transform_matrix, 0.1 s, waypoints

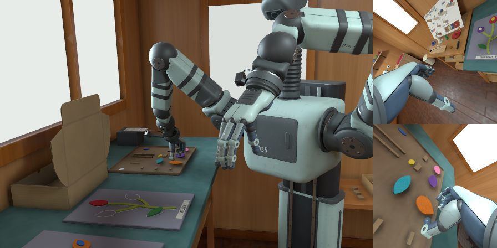R 61 -504 35, -2 0 -100, -94 -35 2, 33, tips 13 8 92, 13 71 93, 6 36 62, -8 33 55. L 504 165 291, 0 0 -100, -100 0 0, 81, tips 13 10 103, 18 -89 104, 3 -89 105, -11 -90 102. Base. Camera 971 526 475, -67 -71 -21, -72 69 -3
right matrix: 0.354 -0.935 -0.015 0.061 -0.935 -0.354 -0.004 -0.504 -0.001 0.016 -1.000 0.035; gripper: 0.033; thumb: 0.013 0.008 0.092; index: 0.013 0.071 0.093; middle: 0.006 0.036 0.062; ring: -0.008 0.033 0.055
left matrix: 0.000 -1.000 -0.001 0.504 -1.000 0.000 0.001 0.165 -0.001 0.001 -1.000 0.291; gripper: 0.081; thumb: 0.013 0.010 0.103; index: 0.018 -0.089 0.104; middle: 0.003 -0.089 0.105; ring: -0.011 -0.090 0.102
base: 0.000 0.000 0.000

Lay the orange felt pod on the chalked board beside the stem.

right matrix: 0.355 -0.935 -0.015 0.061 -0.935 -0.355 -0.004 -0.504 -0.001 0.016 -1.000 0.035; gripper: 0.034; index: 0.013 0.071 0.092
left matrix: 0.000 -1.000 0.001 0.504 -1.000 0.000 0.001 0.165 -0.001 -0.001 -1.000 0.292
base: 0.000 0.000 0.001
